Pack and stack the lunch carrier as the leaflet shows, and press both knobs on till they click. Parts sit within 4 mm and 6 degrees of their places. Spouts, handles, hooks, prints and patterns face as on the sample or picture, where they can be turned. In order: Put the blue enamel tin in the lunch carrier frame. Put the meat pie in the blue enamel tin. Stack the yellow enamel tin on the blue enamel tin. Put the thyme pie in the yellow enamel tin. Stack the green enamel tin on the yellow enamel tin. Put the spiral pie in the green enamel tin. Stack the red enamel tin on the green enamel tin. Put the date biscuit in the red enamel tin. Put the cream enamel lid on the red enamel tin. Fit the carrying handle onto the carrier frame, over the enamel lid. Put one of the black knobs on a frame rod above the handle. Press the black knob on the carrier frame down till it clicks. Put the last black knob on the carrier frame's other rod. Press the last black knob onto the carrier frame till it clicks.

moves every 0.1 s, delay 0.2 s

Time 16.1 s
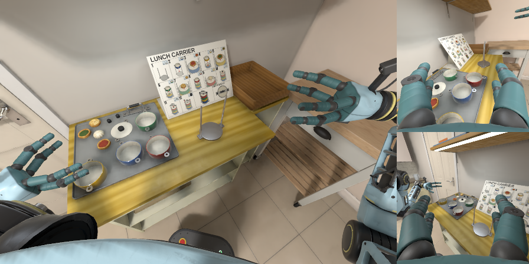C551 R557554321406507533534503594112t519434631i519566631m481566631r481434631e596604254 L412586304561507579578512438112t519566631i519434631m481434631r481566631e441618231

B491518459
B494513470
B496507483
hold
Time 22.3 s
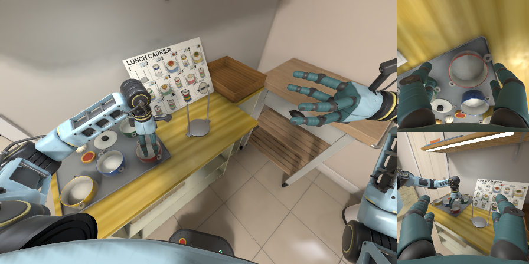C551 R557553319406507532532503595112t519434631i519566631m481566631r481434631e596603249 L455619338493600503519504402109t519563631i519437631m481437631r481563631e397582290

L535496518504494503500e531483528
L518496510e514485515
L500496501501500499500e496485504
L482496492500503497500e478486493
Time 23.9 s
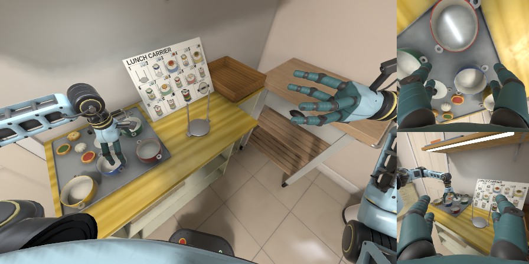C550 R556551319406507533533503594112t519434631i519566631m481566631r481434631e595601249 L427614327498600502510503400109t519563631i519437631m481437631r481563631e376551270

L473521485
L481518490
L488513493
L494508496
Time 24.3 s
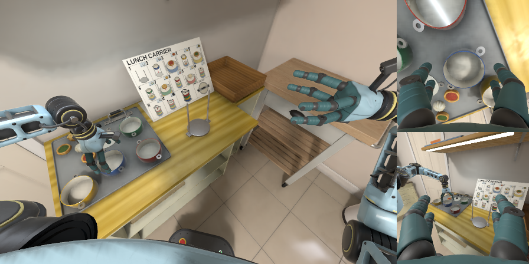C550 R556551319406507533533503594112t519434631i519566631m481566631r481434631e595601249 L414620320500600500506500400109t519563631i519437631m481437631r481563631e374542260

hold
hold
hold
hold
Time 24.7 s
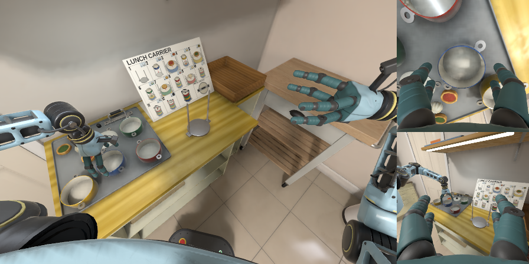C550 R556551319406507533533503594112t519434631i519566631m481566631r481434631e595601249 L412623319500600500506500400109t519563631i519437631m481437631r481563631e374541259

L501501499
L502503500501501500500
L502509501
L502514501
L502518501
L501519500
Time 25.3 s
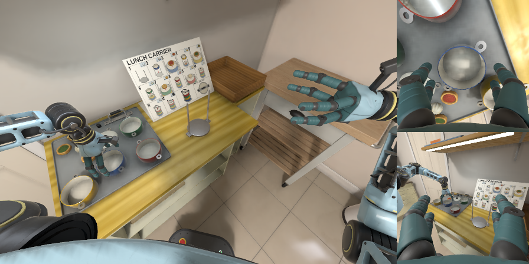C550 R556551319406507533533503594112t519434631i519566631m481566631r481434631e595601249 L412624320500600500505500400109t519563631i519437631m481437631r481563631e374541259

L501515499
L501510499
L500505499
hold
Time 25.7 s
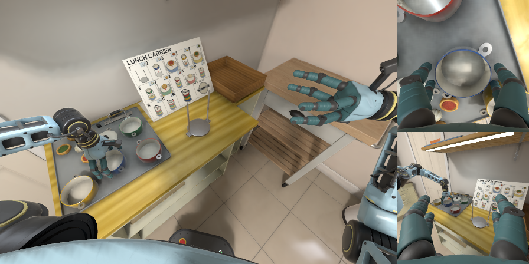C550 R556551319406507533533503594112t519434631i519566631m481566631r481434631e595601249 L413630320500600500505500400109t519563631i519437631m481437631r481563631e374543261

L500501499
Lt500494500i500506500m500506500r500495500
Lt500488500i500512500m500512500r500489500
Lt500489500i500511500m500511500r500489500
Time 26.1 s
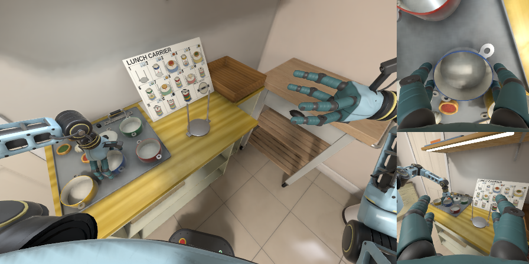C550 R556551319406507533533503594112t519434631i519566631m481566631r481434631e595601249 L413631320500600500505500400109t519563631i519437631m481437631r481563631e374544262

Lt500489500i500511500m500511500r500490500
Lt500498500i500503500m500503500r500498500
Lt500492501i500514502m500514502r500488502
Lt500485501i500524501m500525501r500477501
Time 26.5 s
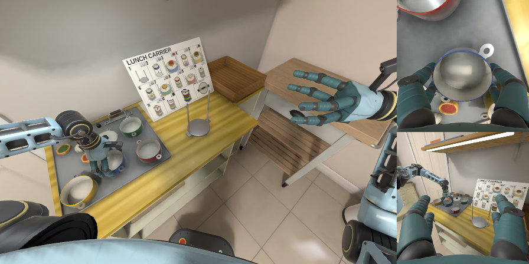C550 R556551319406507533533503594112t519434631i519566631m481566631r481434631e595601249 L413631320500600500505500400089t519552631i519447631m481447631r481554631e374544262

Lt500482501i500528501m500529501r500473501
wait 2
L501495499i500526500m500527500
L502490500500499500500
L508479503500496500500
L516469508500492500500
L528459515500487500500
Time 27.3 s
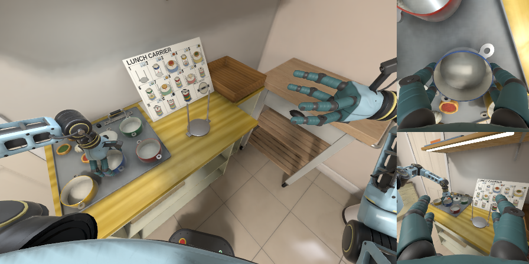C550 R556551319406507533533503594112t519434631i519566631m481566631r481434631e595601249 L413630320500600500505500400088t519552631i519448632m481448631r481553631e374544261

L539455521500482500500
L547453526500479500500
L550453528500477500500
L552453529500476500500
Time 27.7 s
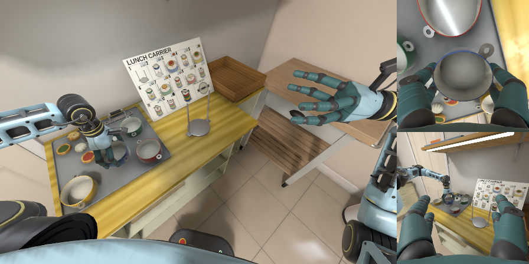C550 R556551319406507533533503594112t519434631i519566631m481566631r481434631e595601249 L421618325500600500519500402088t519552631i519448632m481448631r481553631e375546264

L552453529500475500500
L553453529500475500500
L553453528500475500500e542519559
L553453528501476500500e545504557
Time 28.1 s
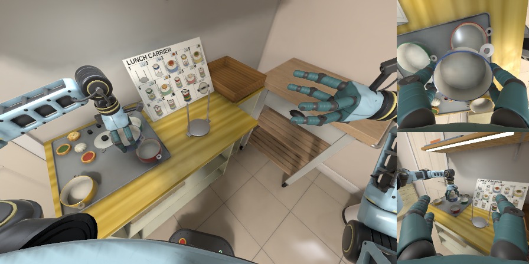C550 R556551319406507533533503594112t519434631i519566631m481566631r481434631e595601248 L436605334500600500543500410087t519552631i519448632m481448631r481553631e380557279

L554455528501476500500e545486553
L554458529501476500500e547474549
L555461530501475500500e547466543
Re499499500 L556466531501475500500e550461538
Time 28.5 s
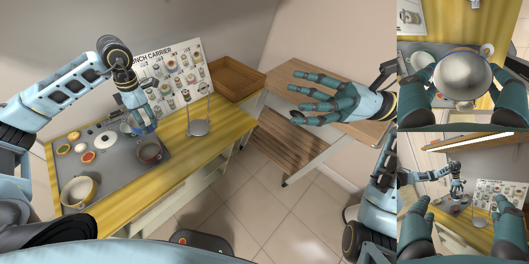C551 R557553319406507532532503595112t519434631i519566631m481566631r481434631e596603248 L453593342500600499565500424087t519552631i519448632m481448631r481553631e394562295

L557472532501475500500e552458532
L559478533501475500500e557459528
L560483534501475500500e561465523
L560489535502475499500
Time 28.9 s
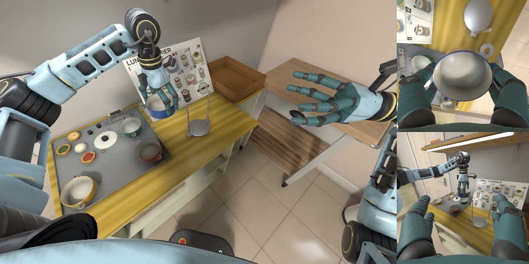C551 R557553319406507532532503595112t519434631i519566631m481566631r481434631e595603248 L470583351500600499582500443087t519552631i519448632m481448631r481553631e409552308

L559495534502476499500
L553502530502478499500
L545507525501481499500
L533509519501487499500
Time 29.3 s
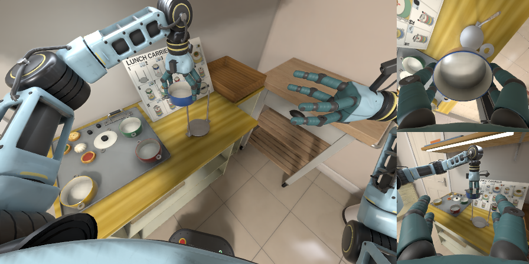C552 R557553318406507532532503595112t519434631i519566631m481566631r481434631e595603248 L488579362500600499594500466087t519552631i519448632m481448631r481553631e428542314

L523508513501492499500
hold
hold
hold
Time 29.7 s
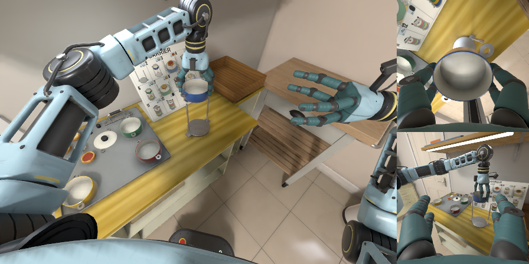C552 R557553318406507532532503595112t519434631i519566631m481566631r481434631e595603248 L499581368500600499598500480087t519552631i519448632m481448631r481553631e443541316

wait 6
L498499499
hold
hold
hold
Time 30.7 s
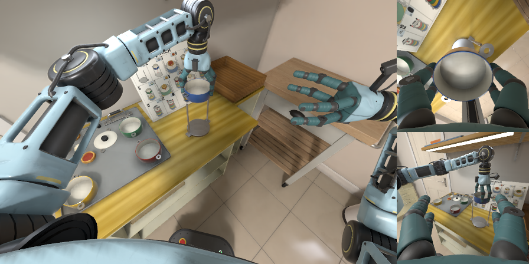C552 R557553318406507532532503595112t519434631i519566631m481566631r481434631e595603248 L500582369500600500598500480087t519552631i519448632m481448631r481553631e445541316

L499503499
L500507499500501501500
L501515500
L501522500
L501525500
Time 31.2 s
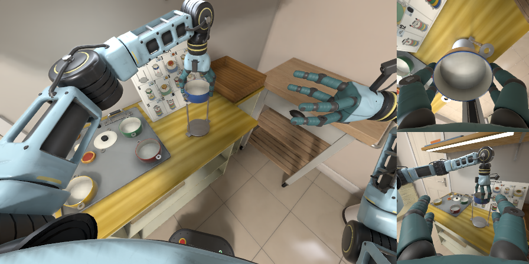C552 R557553318406507532532503595112t519434631i519566631m481566631r481434631e595603248 L500583369500600500598500480087t519552631i519448632m481448631r481553631e445542316

L500526499t499482501i501525500m501527500r501473501
L499524499
L499524499
L499527499i501526500m501527500r501473501
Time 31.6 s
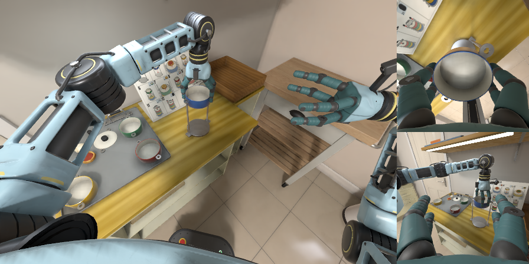C552 R557553318406507532532503595112t519434631i519566631m481566631r481434631e595603248 L500591369499600500598501479087t519552631i519448632m481447631r481553632e446545316

L499532499i501526500m501527500r501473500
L499536498i501525500m501527500r501473500
L499538498i501525500m501527500r501473500
L499539498i501525500m501527500r501473500
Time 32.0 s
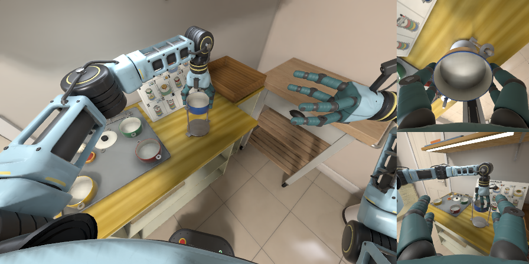C552 R557553318406507532532503595112t519434631i519566631m481566631r481434631e595603248 L500600369499600500598501479087t519552631i519448632m481447631r481553632e445549316

L499540499i501526500m501527500r501473500
L499540499i501526500m501527500r501473500
L499540499i501525500m501527500r501473501
L499540499i501525500m501527500r501473501
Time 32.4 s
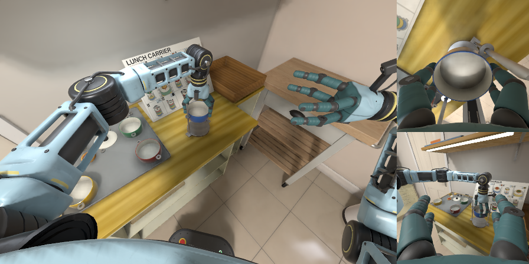C552 R557553318406507532532503595112t519434631i519566631m481566631r481434631e595603248 L500612369499600500598501479087t519552631i519448632m481447631r481553632e445554316

L498539498i501525500m501527500r501473500
L499535498i501525500m501527500r501473500
L499531498i501525500m501527500r501473500
L499523499i501525500m501527500r501473500
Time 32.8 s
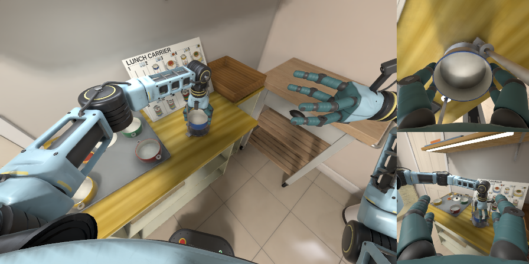C552 R557553318406507532532503595112t519434631i519566631m481566631r481434631e595603248 L500624369499600500598501479087t519552631i519448632m481447631r481553632e446560316

L499515499t499487501i501519501m501520501r501480501
L499508499t500496501i500506501m500507501r500493501
Lt500501500i500499500m500499500r500501500
Lt500503500i500497500m500497500r500503500
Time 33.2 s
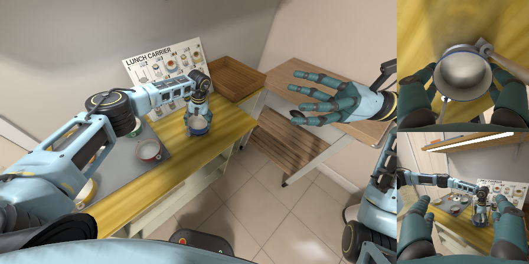C552 R557553318406507532532503595112t519434631i519566631m481566631r481434631e595603248 L500631369499600500598501479088t519552631i519448632m481447631r481553632e447563315

Lt500505500i500496500m500495500r500505500
Lt500507500i500494500m500494500r500507500
Lt500505500i500496500m500497500r500504500
Lt500502500r500501500
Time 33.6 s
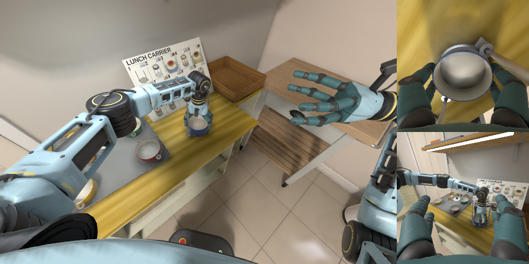C551 R557553318406507532532503595112t519434631i519566631m481566631r481434631e595603249 L500632369499600500598501479097t519557631i519444631m481443631r481557631e447564315

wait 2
L498495499
L498490499
L499477499
L499464498t500494500i500505500m500506500r500495500
L499448499t500488500i500511500m500512500r500489500
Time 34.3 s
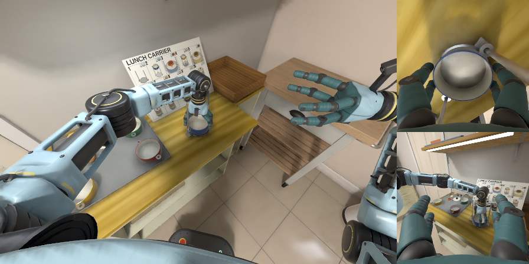C552 R557553318406507532532503595112t519434631i519566631m481566631r481434631e595603248 L500631369499600500598501479104t519560631i519440631m481440631r481560632e447564315

L499435498t500488500i500511500m500512500
L498428498t500489500i500511500m500511500r500490500
L495427497t500488500i500511500m500511500r500490500
L490431495t500488500i500511500m500511500r500490500
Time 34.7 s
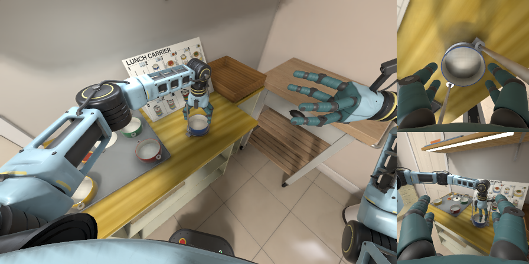C552 R557553318406507532532503595112t519434631i519566631m481566631r481434631e595603248 L500618369500600500598500479085t519550631i519449631m481450631r481551632e445558316

L484438493t500490500i500511500m500511500r500490500
L476449490500501500500t500495500i500504500m500505500r500490500
L468459487500502500500i500504500m500505500r500496500
L458471484499503500500t500499500i500504500r500496500
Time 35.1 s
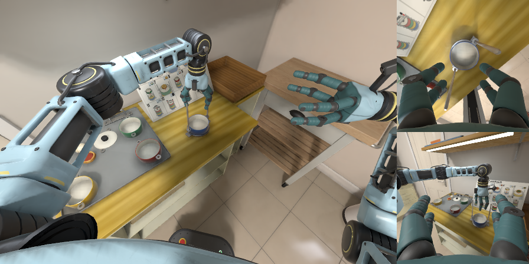C552 R557553318406507532532503595112t519434631i519566631m481566631r481434631e595603248 L498597369500600500598500479058t519536631i519461632m481462631r481540632e442549317

L449481481499504500500t500496499i500506499m500506499r500496499
L441492477499504500500t500499500i500501500m500501500r500499500
L434501474499505501500i500501500r500499500
L429508472499505501500t500502500
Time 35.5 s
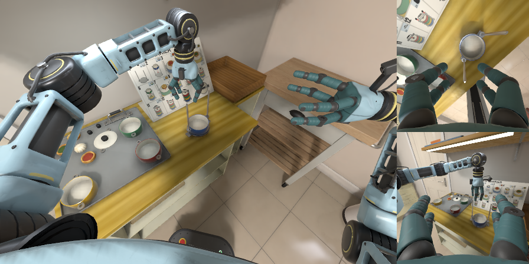C551 R557553318406507532532503595112t519434631i519566631m481566631r481434631e595603249 L488586365500600501597500477050t519533631i519466631m481467631r481534632e430545315

L427511471499505501500t500501500m500499500
L426514471499504500500
L427516471499504500500
L428519471499505500500
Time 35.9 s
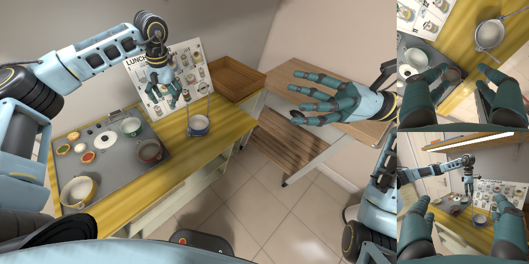C552 R557553318406507532532503595112t519434631i519566631m481566631r481434631e595603249 L470587359500600501596501473050t519533631i519467631m481467631r481534631e410547308

L429522472499505500500
L430526472499505500500
L431529472499504501500
L432532473500504501500
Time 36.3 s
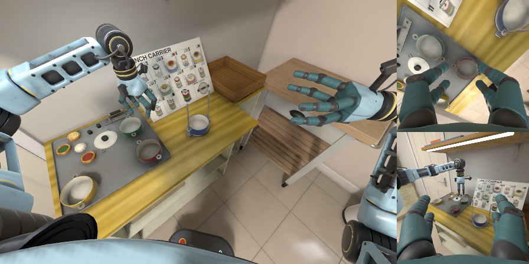C551 R557553319406507532532503595112t519434631i519566631m481566631r481434631e596603249 L446592350500600501595500468050t519533631i519467631m481467631r481533631e393550295

L433534473500505501500
L434536474500505500500
L435536474499505500500
L435536474499504500500
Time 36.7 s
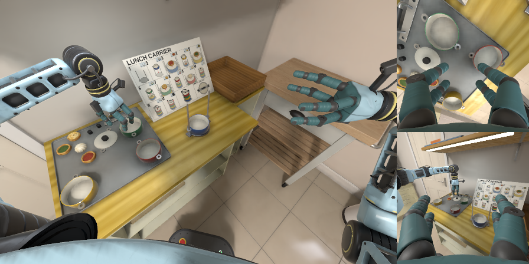C551 R557553319406507532532503595112t519434631i519566631m481566631r481434631e596603249 L428600343500600501593500464050t519533631i519467631m481467631r481533631e381552279

L436537474500504501500
L438538475500504501500
L441538476500505501500
L449538479e496499477
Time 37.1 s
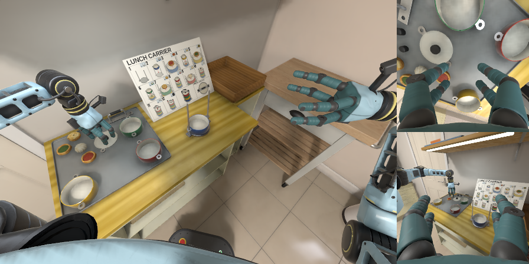C551 R557553319406507532532503595112t519434631i519566631m481566631r481434631e596603249 L406613335501600500591499459050t519533631i519467631m481467631r481533631e376551265

L457536482500503500500e497500484
L469529487e498502491
L479520491
L488512494501501501500
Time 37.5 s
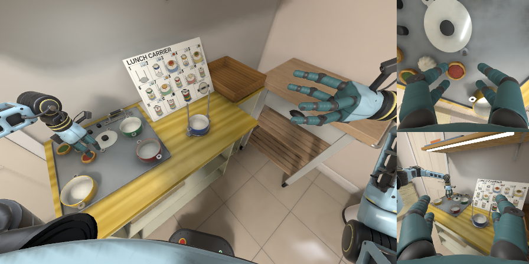C550 R556551319406507533533503594112t519434631i519566631m481566631r481434631e595602249 L389623330500600500589499454050t519533631i519467631m481467631r481533631e373548257

hold
hold
hold
L501499499500500500500
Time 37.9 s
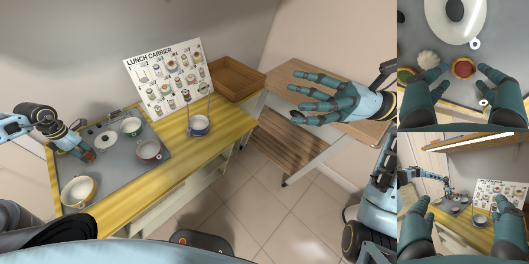C551 R557553319406507532532503595112t519434631i519566631m481566631r481434631e596603249 L384630327500600500589500454050t519533631i519467631m481467631r481533631e374550255

hold
L501499499
L502501500
L503504500
L503508501
L503512501
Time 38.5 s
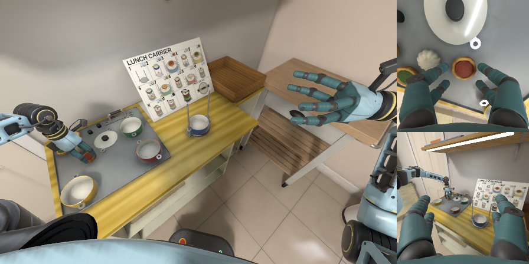C551 R557553319406507532532503595112t519434631i519566631m481566631r481434631e596603249 L384631327500600500589500454050t519533631i519467631m481467631r481533631e374550255

L503512501
L502510500
L501506500
L501503499500500500500
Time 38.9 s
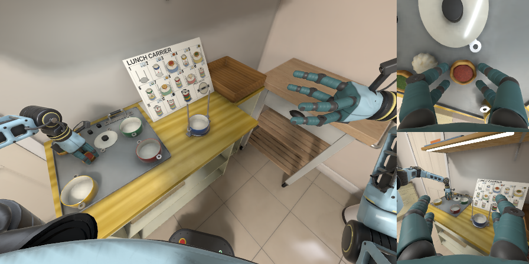C551 R557553319406507532532503595112t519434631i519566631m481566631r481434631e596603249 L385634328500600500589500454050t519533631i519467631m481467631r481533631e375551257

hold
Lt500495500i500505500m500505500r500495500
hold
Lt500495500i500505500m500505500r500495500
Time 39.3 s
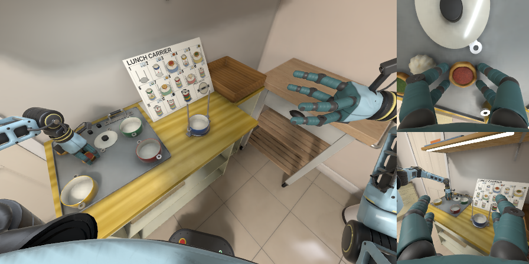C551 R557553319406507532532503595112t519434631i519566631m481566631r481434631e596603249 L385635328500600500589500454050t519533631i519467631m481467631r481533631e375551258

Lt500495500i500506500m500505500r500494500
Lt500495500i500506500m500505500r500494500
Lt500499500i500502500m500502500r500498500
Lt500497499i500507498m500507498r500493498
L500499499
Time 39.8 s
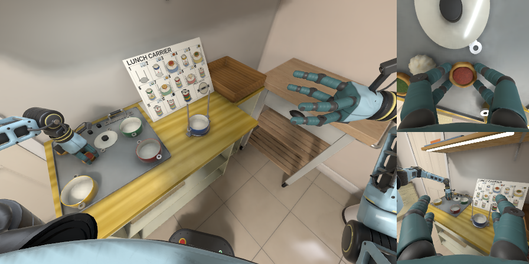C551 R557553319406507532532503595112t519434631i519566631m481566631r481434631e596603249 L385635328500600500589500454038t519527631i519473632m481472632r481528632e375551258

hold
Lt500497499m500505499
Li500505499
hold
hold
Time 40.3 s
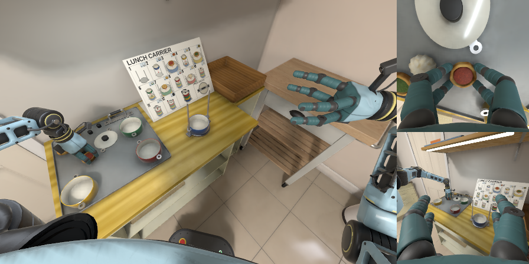C551 R557553319406507532532503595112t519434631i519566631m481566631r481434631e596603249 L385635328500600500589500454036t519526631i519475631m481474631r481527631e375551258

hold
L501499499
L502499499r500495499
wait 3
L501494499
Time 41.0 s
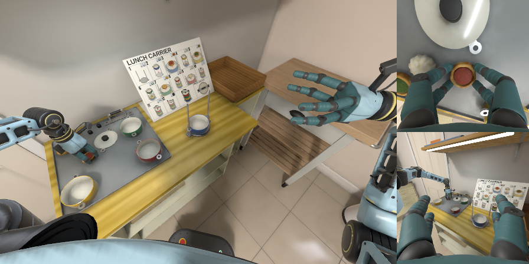C551 R557553319406507532532503595112t519434631i519566631m481566631r481434631e596603249 L385635328500600500589500454035t519526630i519475631m481474631r481526631e375551258

L503489500
L511478503500499500500
L522469507
L538462513500497500500
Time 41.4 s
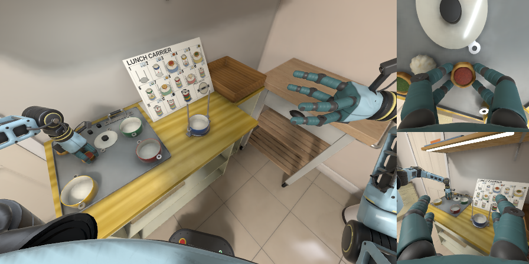C551 R557553319406507532532503595112t519434631i519566631m481566631r481434631e596603249 L385634328500600500589500454034t519526630i519475631m481474631r481526631e375551257

L551460517500497500500
L560460521500496500500
L564460522500496500500
L565461523500495500500i500503499
